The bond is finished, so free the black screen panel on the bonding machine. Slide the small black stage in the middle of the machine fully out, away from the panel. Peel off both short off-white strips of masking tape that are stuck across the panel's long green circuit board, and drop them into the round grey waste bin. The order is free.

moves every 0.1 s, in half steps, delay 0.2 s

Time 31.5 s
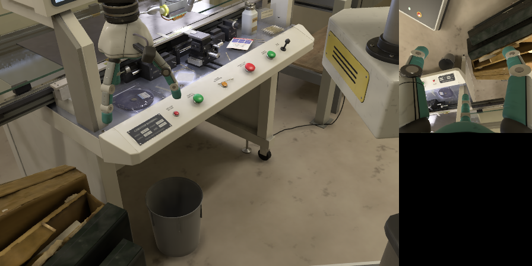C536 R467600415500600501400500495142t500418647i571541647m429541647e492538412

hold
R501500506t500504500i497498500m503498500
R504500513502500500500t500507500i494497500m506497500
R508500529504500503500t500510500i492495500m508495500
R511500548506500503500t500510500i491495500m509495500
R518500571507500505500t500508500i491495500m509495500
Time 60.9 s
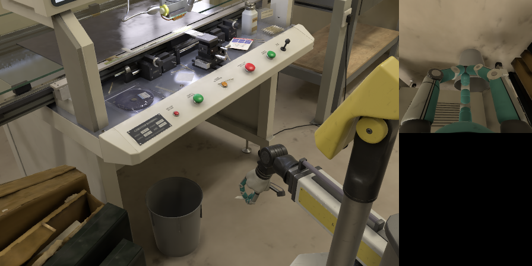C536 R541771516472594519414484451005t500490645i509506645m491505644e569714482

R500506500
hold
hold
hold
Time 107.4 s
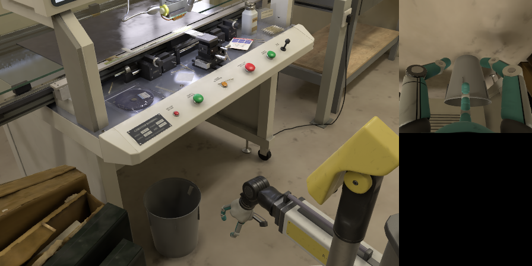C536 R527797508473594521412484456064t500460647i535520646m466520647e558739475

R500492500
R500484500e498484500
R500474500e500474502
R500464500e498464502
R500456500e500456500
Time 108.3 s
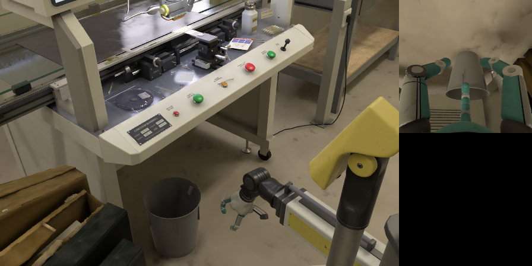C536 R526786508472594521412484456064t500460647i535520646m466520647e558730475

R500442500e500452500
R500440500e500452500
R500442500e500452500
R500442500e500452500
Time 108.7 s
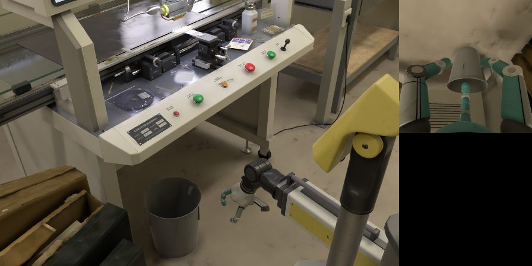C536 R526776508471593522412483456064t500460647i535520646m466520647e559720474

R500442500e500452500
R500442500e500452500
R500442500e500452500
R500442500e500452500
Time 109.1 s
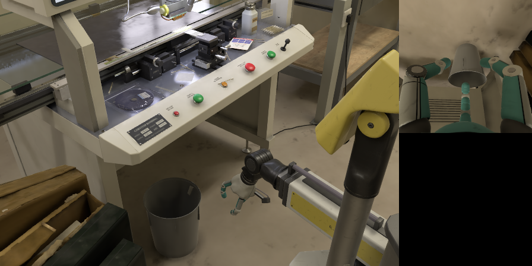C536 R526766508471593522412483456064t500460647i535520646m466520647e559710474

R500442500e500452500
R500442500e500452500
R500442500e500452500
R500440500e500452500
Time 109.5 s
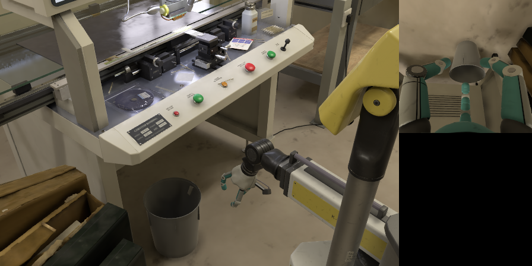C536 R526756508471593521412483456064t500460647i535520646m466520647e559700474

R500442500e500452500
R500442500e500452500
R500442500e500452500
R500442500e500452500
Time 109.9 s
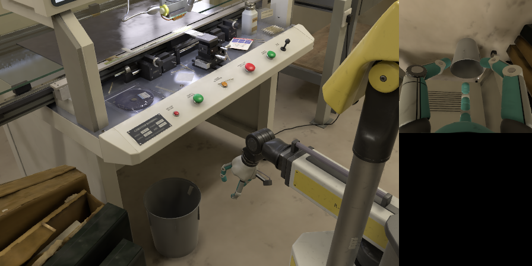C536 R526746508471593522412483456064t500460647i535520646m466520647e559690474

R500442500e500452500
R500442500e500452500
R500444500e500452500
R500448500e498452502
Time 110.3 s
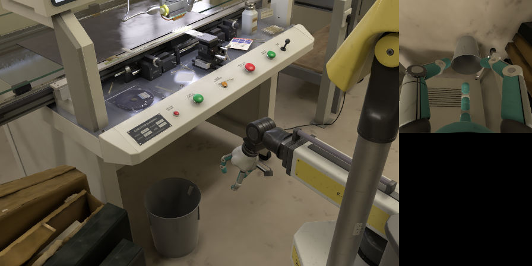C536 R526736508471593521412483456064t500460647i535520646m466520647e559680474

R500456500e495452505
R500466500e495464503
R500480500e498478502
R500492500e500490500
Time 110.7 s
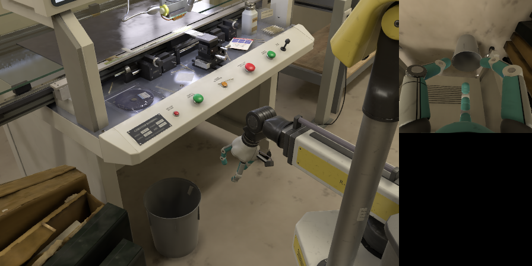C536 R526727508473594521412484456064t500460647i535520646m466520647e558670475

hold
hold
R500498500
R500492500
R500484500e500484500
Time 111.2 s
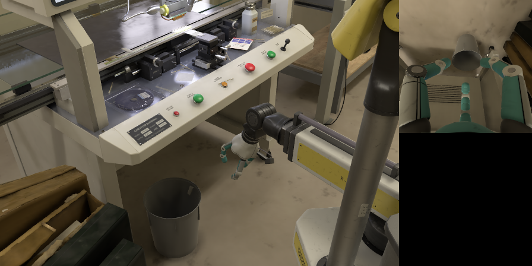C536 R526725508473594521412484456064t500460647i535520646m466520647e558667475

R500476500e500476502
R500466500e500466502
R500458500e500458500
R500450500e502454498
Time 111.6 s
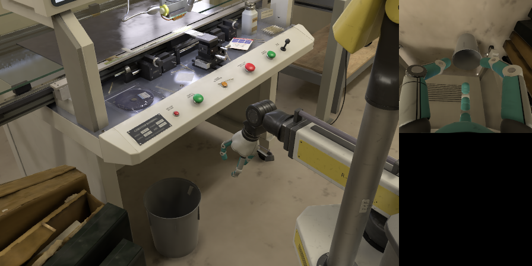C536 R526721508473594521412484456064t500460647i535520646m466520647e558664475

R500442500e505452497
R500438500e507452495
R502442500e502452498
R500442500e502452500
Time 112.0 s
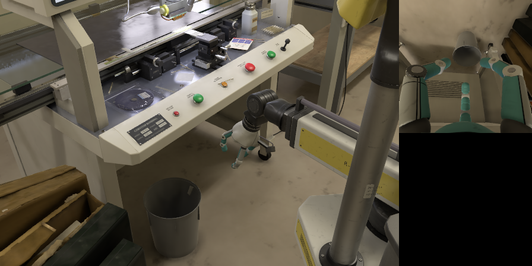C536 R526712508472594521412483456064t500460647i535520646m466520647e558655475

R500440500e500452500
R500440500e500452498
R500442500e500452500
R500442500e500452500
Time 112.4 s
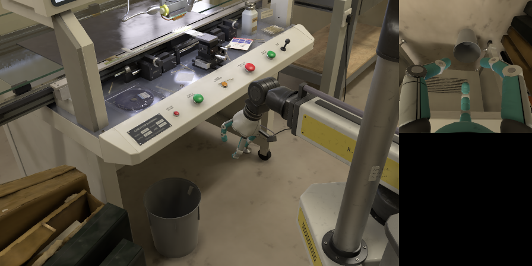C536 R526702508471593522412483456064t500460647i535520646m466520647e559645474

R500442500e500452500
R500442500e500452500
R500442500e500452500
R500442500e500452500
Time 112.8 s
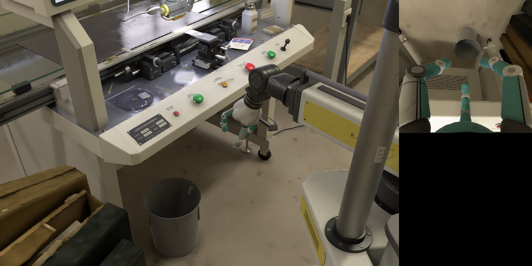C536 R526692508471593522412483456064t500460647i535520646m466520647e559635474

R500442500e500452500
R500442500e500452500
R500440500e502452498
R500442500e500452500
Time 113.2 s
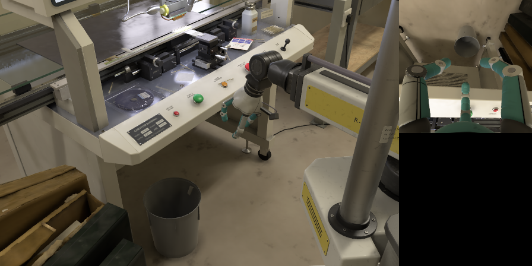C536 R526682508471593521412483456064t500460647i535520646m466520647e559625474

R500442500e500452500
R500442500e500452500
R500442500e500452500
R500442500e500452500
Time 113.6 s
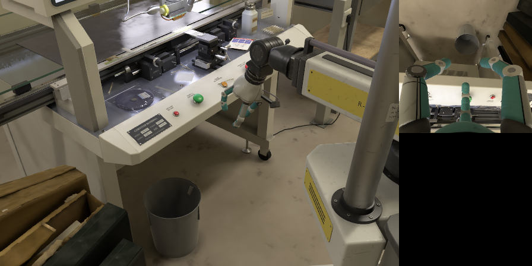C536 R526672508471593521412483456064t500460647i535520646m466520647e559615474

R500442500e500452500
R502442500e500452500
R502446500e498452502
R500454500e495452505
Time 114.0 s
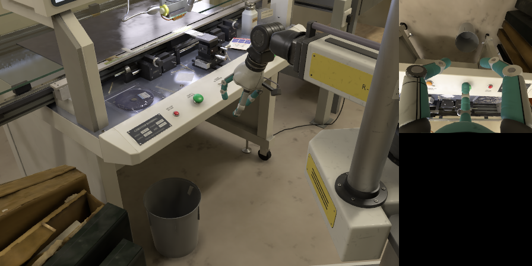C536 R526662508471593521412483456064t500460647i535520646m466520647e559605474

R500464500e493462505
R500476500e498476502
R500490500e500490500
hold
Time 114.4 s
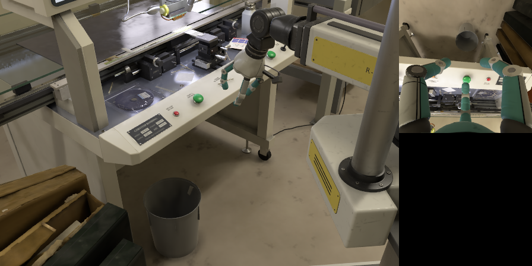C536 R527653508473594521412484456064t500460647i535520646m466520647e558596475

hold
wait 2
R492498503502502502500t500504500i497498500m503498500
R481494507503502505500t500507500i494497500m506496500
R463490517507506509500t500510500i491495500m509495500
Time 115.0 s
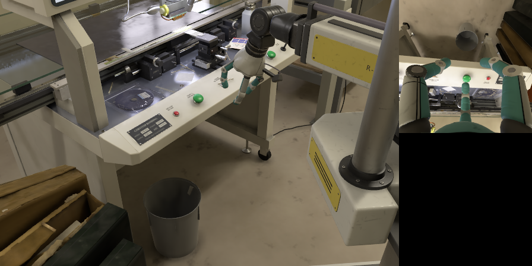C536 R526653508473594521412484456064t500460647i535520646m466520647e558595475

R446486525512508514500t500511500i490495500m510494500
R425478534517512521500t500511500i490494500m510494500
R410470538521512525500t500511500i490494500m510494500
R405462543523514525500t500507498i492495497m509495497
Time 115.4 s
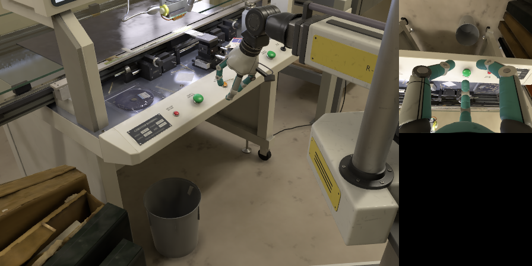C536 R520651511468591526411481458044t500470647i526515646m474515647e555595475

R403456545525514526500t500501500i499500500m501500500
R405454545525514526500t500501500i499500500m501500500
R409454546523512523500t500505498i494497498m506496497
R412460548520508519500t500514494i483490491m518490491
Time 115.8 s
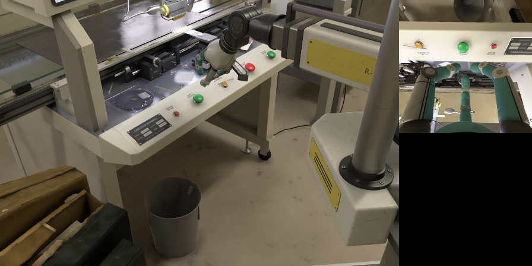C536 R501644520457580543411472463023t500480646i517510645m484509645e544595475

R414468552516504514500t500499501i500500501m499500501
R415480559511500510500t500500501i499499500m501500500
R414488563505496505500t500493504i508505505m491505505
R414494567504492503500
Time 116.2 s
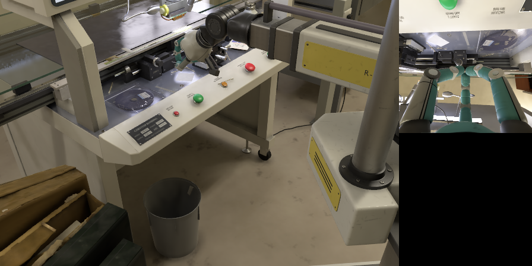C536 R482636530450567555414465464004t500488643i508505642m493504642e531595478

R416498567502490502500t500497501
R422500564500490502500
R431500559500490500500
R445498547500492500500
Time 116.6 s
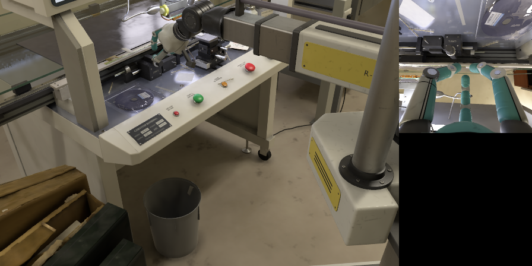C536 R465634542446564555416464459020t500482647i515509646m485509646e516595491

R460498537
R477498521500498500500
R488498510
hold
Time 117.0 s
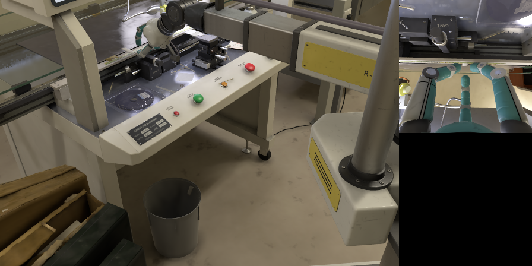C536 R453634552443564552418464455021t500481647i516509647m484509647e506595503

hold
hold
R497500504
R493500507
R486502514498500498500
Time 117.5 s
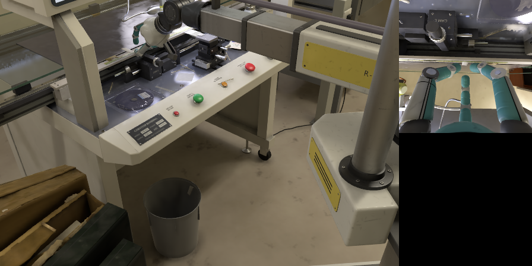C536 R451634554443564552419464455021t500481647i516509647m484509647e504595504

R481502518
R477504521496498497500
R475506521496498497500
R479508519495500495500
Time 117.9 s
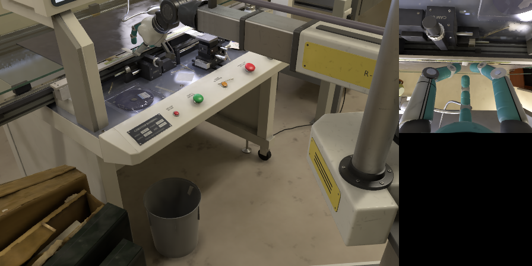C536 R449635556443564552418464455021t500481647i516509647m484509647e502595507

R486510512497500495500
R493510507497500495500
R497508504497500495500
R498506502
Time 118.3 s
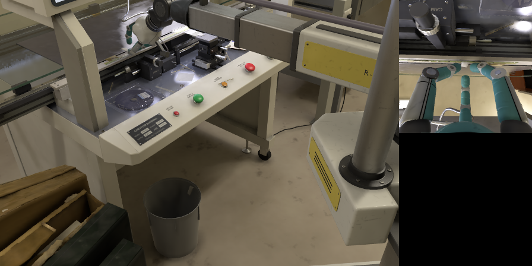C536 R445636559445567549418465455021t500481647i516509647m484509647e497595511

R500504500
R500502500498500500500
hold
hold
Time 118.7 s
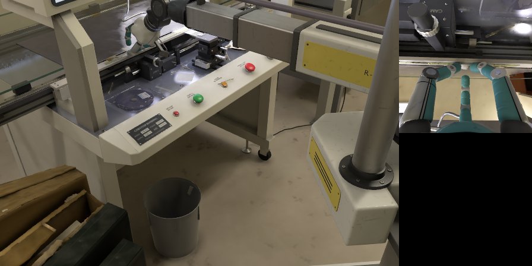C536 R444637560446569548417466456021t500481647i516509647m484509647e495595513

hold
R500502500t500499500
R500504500498500498500
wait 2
Rt500498501
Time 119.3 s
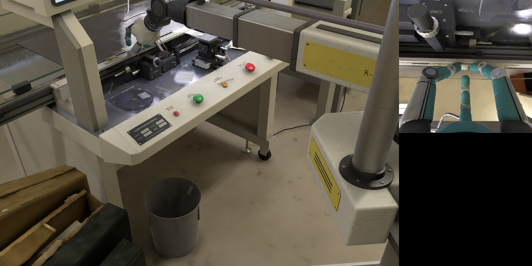C536 R444638560447570547417466456021t500482646i516509647m484509647e495595513

Ri502499500
Rt500497502
Rt500501501i498497500m503498500
Rt500503501i497497500m505497500
R498504500t500503501
R498504500498500498500t500503501i496498501m505497500
Rt500503501i497498501
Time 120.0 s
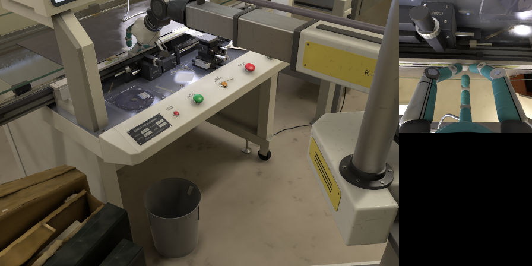C536 R445638560447571547416467456016t500485646i514508646m486508647e495595513

Rt500501500i499498499m503498498
Rt500505498i493495496m509495496
Rt500508496i489493493m512493493
Rt500508496i489493494m511494494
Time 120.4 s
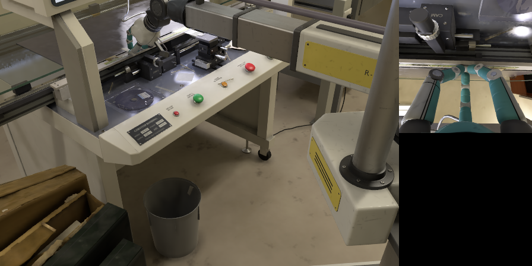C536 R445638559448571547416467457006t500490646i510507646m491505646e494595513

Rm508495495
Rt500506497i491494495m506496496
Rt500504499i494496497m502498499
Ri495496497
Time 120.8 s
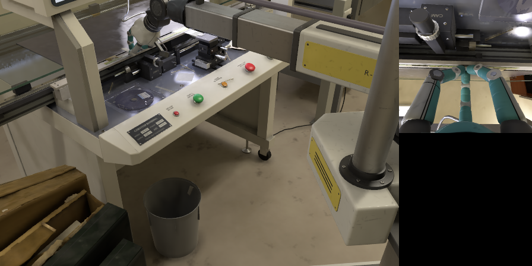C536 R445639559448572547416467457000t500491645i509506646m496503644e494595513

Rt500503499
R498498502502500502500t500499500i499499499m499500500
R498496502m498501501
R500494502503500505500t500498501i501501501m497501501
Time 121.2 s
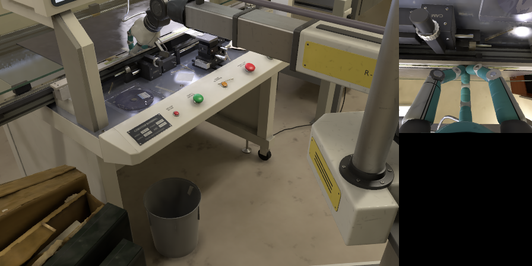C536 R445639559448572547416467457000t500492646i509505646m495503645e494595513

R500492502503500505500t500501500i499500500m500499500
R500492502503500505500t500502499i497498498m503498498
R500494500503500505500i496498498
R500496500i497498498m502499499
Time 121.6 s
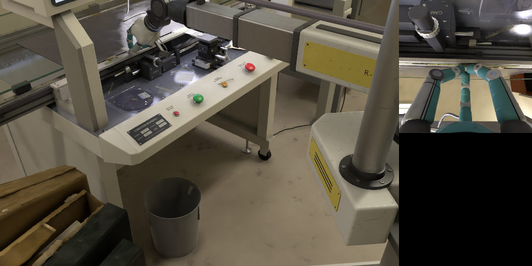C536 R444638560447570548417466456003t500490646i510505646m493504646e495595513

Ri497498499
R500498500t500499501i501501501m497502501
Rm497502501
Rt500499501
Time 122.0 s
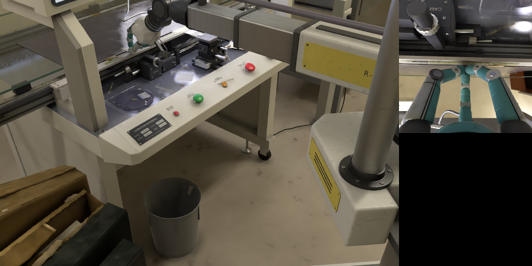C536 R444637560445568549417465456001t500491646i508504645m494504645e496595512

hold
hold
R502498498t500502500i499499500m501499500
Rt500505500i497498500m503498500
